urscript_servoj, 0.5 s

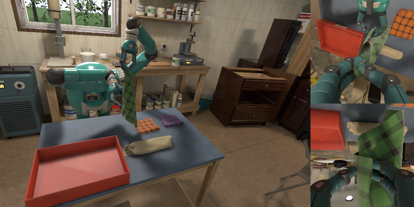R joints 142 32 -79 114 49 -95 12, 521 116 210, 87 17 -46, -19 98 0, 21, tips 0 -18 144, 12 20 146, -12 20 146. L joints 167 64 -85 73 -62 102 154, 524 135 418, 33 -19 -92, -18 95 -26, 0, tips 0 0 145, 12 -6 148, -12 -4 147. Torso joints 321. Base. Camera 1376 -113 689, -79 40 -46, 40 91 11
servoj([2.4741, 0.5598, -1.3822, 1.9862, 0.8568, -1.6659, 0.2023]) # right
rq_move(213) # right
set_thumb([0.000, -0.018, 0.144]) # right
set_index([0.012, 0.020, 0.146]) # right
set_middle([-0.012, 0.020, 0.146]) # right
servoj([2.9130, 1.1088, -1.4855, 1.2765, -1.0843, 1.7846, 2.6961]) # left
rq_move(255) # left
set_thumb([0.000, 0.000, 0.145]) # left
set_index([0.012, -0.006, 0.148]) # left
set_middle([-0.012, -0.004, 0.147]) # left
set_torso([0.321])
set_base([0.000, 0.000, 0.0000])

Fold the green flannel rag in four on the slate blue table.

servoj([2.4775, 0.5484, -1.3799, 1.9784, 0.8591, -1.6699, 0.2036]) # right
rq_move(237) # right
set_thumb([0.000, -0.014, 0.145]) # right
set_index([0.012, 0.012, 0.147]) # right
set_middle([-0.012, 0.013, 0.147]) # right
servoj([2.9133, 1.1085, -1.4857, 1.2761, -1.0842, 1.7847, 2.6976]) # left
set_thumb([0.000, -0.022, 0.131]) # left
set_index([0.012, 0.016, 0.137]) # left
set_middle([-0.012, 0.013, 0.137]) # left
